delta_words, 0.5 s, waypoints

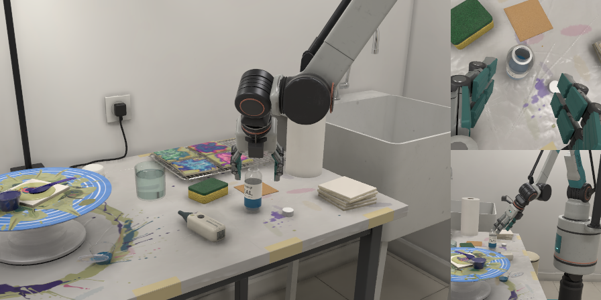R 77 405 1074, 7 82 56, 99 -2 -10, 78. Camera 534, 0 32 95, 100 0 0

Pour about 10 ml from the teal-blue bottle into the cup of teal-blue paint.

R left 14 down 37 away 3 tipaway 20 cw 4 tipright 2
